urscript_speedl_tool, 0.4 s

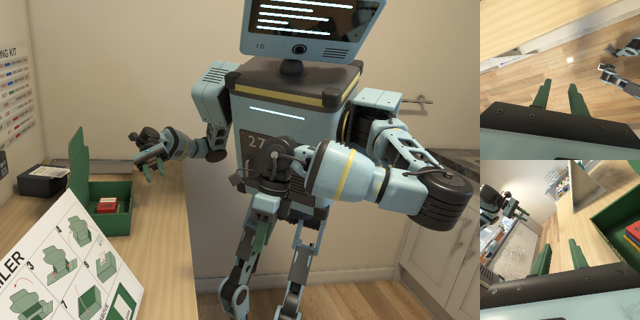R -233 455 993, 33 27 -90, -87 46 -19, 34. L 87 434 635, -9 98 -15, 35 17 92, 34. Base. Camera 599, 3 36 93, 100 -9 0

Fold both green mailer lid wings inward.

speedl(in_tool([0.001, 0.001, 0.000, 0.00, 0.00, 0.00]), a=5) # right
rq_move(175) # right
speedl(in_tool([0.000, 0.000, 0.000, 0.00, 0.00, 0.00]), a=5) # left
rq_move(176) # left
set_base([0.060, 0.035, -0.616])
